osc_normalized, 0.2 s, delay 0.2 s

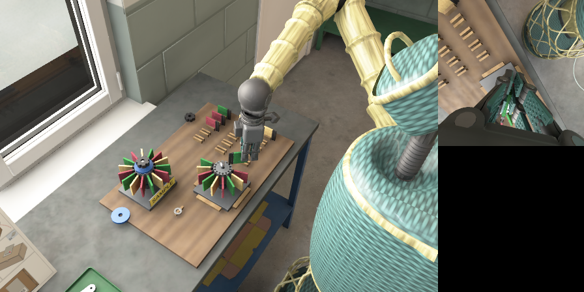R 451 -14 170, 1 0 -100, -68 74 -1, 6. Camera 59 681 1046, 40 -56 -73, -81 -59 0

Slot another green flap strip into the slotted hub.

[-0.006, -0.006, -0.028, 0.002, 0.002, -0.020, 1.00]
